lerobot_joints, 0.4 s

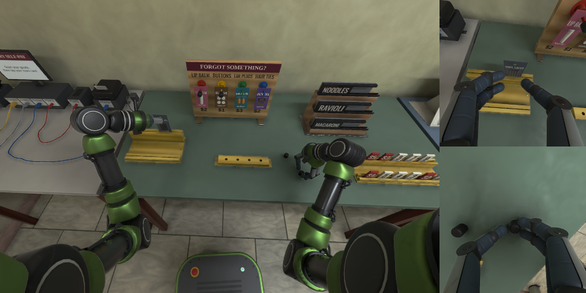R joints 29 4 123 32 -99 139, 459 -365 25, -1 0 -100, -91 -42 0, 20, tips 0 -19 145, 12 18 146, -12 18 146. L joints 14 18 126 55 -105 89, 604 228 203, 71 -6 -71, -9 -100 0, 27, tips 0 23 145, 12 -21 146, -12 -21 146. Torso joints 506. Base. Head -3 54. Camera 107 -4 703, 59 -3 -81, -5 -100 0
{"right_j1.pos": 29.0, "right_j2.pos": 3.5, "right_j3.pos": 122.9, "right_j4.pos": 31.7, "right_j5.pos": -98.8, "right_j6.pos": 139.0, "right_grip.pos": 16, "right_thumb_x.pos": 0.0, "right_thumb_y.pos": -18.8, "right_thumb_z.pos": 145.4, "right_index_x.pos": 11.5, "right_index_y.pos": 17.7, "right_index_z.pos": 146.5, "right_middle_x.pos": -11.5, "right_middle_y.pos": 18.2, "right_middle_z.pos": 146.1, "left_j1.pos": 14.0, "left_j2.pos": 18.2, "left_j3.pos": 126.5, "left_j4.pos": 54.6, "left_j5.pos": -105.2, "left_j6.pos": 88.7, "left_grip.pos": 21, "left_thumb_x.pos": 0.0, "left_thumb_y.pos": 22.6, "left_thumb_z.pos": 145.4, "left_index_x.pos": 11.5, "left_index_y.pos": -21.2, "left_index_z.pos": 146.1, "left_middle_x.pos": -11.5, "left_middle_y.pos": -21.0, "left_middle_z.pos": 146.2, "t1.pos": 506.5, "forward.pos": 0.0, "left.pos": 0.0, "turn_left.pos": 0.0, "pan.pos": -2.7, "tilt.pos": 53.8}

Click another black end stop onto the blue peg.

{"right_j1.pos": 29.0, "right_j2.pos": 3.1, "right_j3.pos": 122.6, "right_j4.pos": 31.6, "right_j5.pos": -98.2, "right_j6.pos": 138.6, "right_grip.pos": 0, "right_thumb_x.pos": 0.0, "right_thumb_y.pos": -14.4, "right_thumb_z.pos": 145.4, "right_index_x.pos": 11.5, "right_index_y.pos": 10.5, "right_index_z.pos": 146.5, "right_middle_x.pos": -11.5, "right_middle_y.pos": 12.7, "right_middle_z.pos": 146.1, "left_j1.pos": 14.0, "left_j2.pos": 18.2, "left_j3.pos": 126.5, "left_j4.pos": 54.6, "left_j5.pos": -105.2, "left_j6.pos": 88.7, "left_grip.pos": 21, "left_thumb_x.pos": 0.0, "left_thumb_y.pos": 22.1, "left_thumb_z.pos": 145.0, "left_index_x.pos": 11.5, "left_index_y.pos": -20.6, "left_index_z.pos": 146.0, "left_middle_x.pos": -11.5, "left_middle_y.pos": -21.1, "left_middle_z.pos": 146.1, "t1.pos": 506.5, "forward.pos": 0.1, "left.pos": 0.0, "turn_left.pos": 0.0, "pan.pos": -2.8, "tilt.pos": 53.8}
